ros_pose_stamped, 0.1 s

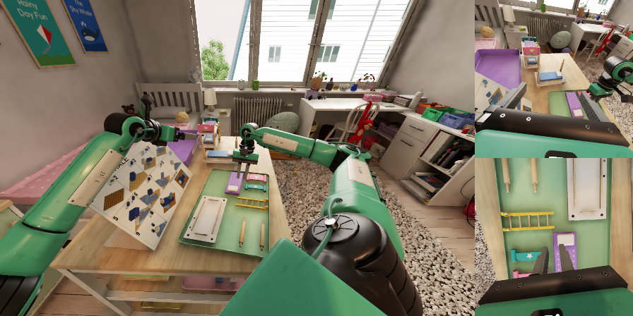R 496 -475 103, -6 26 -96, 73 67 14, 22. L 656 -298 320, 33 -82 -47, -93 -37 0, 110. Base. Head -45 34. Camera 107 -55 581, 59 -59 -55, -71 -71 0
right_pose: {position: {x: 0.4957, y: -0.4749, z: 0.1033}, orientation: {x: -0.392, y: -0.910, z: -0.110, w: 0.082}}
right_gripper: {position: 0.0217}
left_pose: {position: {x: 0.6556, y: -0.2975, z: 0.3204}, orientation: {x: 0.709, y: -0.480, z: 0.428, w: 0.290}}
left_gripper: {position: 0.1100}
base: {forward: 0.0000, left: 0.0000, turn_left: 0.000}
head: {pan: -0.785, tilt: 0.592}

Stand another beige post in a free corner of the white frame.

right_pose: {position: {x: 0.4532, y: -0.4378, z: 0.0903}, orientation: {x: -0.407, y: -0.885, z: -0.139, w: 0.180}}
left_pose: {position: {x: 0.6558, y: -0.2976, z: 0.3203}, orientation: {x: 0.709, y: -0.480, z: 0.428, w: 0.290}}
head: {pan: -0.784, tilt: 0.592}
